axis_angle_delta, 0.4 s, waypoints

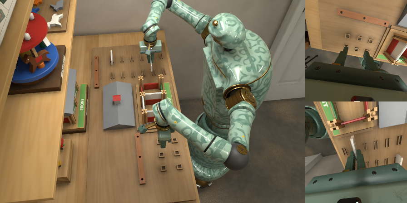R 435 -171 174, 0 0 -100, 100 0 0, 7. L 441 338 204, 1 0 -100, -1 -100 0, 46. Base. Camera 540 874 1193, -7 -60 -80, -99 11 0

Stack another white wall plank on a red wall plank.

right position: 6.1 13.5 2.8; rotation: 0.80 -0.60 -0.05 0.5; gripper: 0.0
left position: 0.0 0.0 0.0; rotation: -0.99 0.13 -0.09 0.1
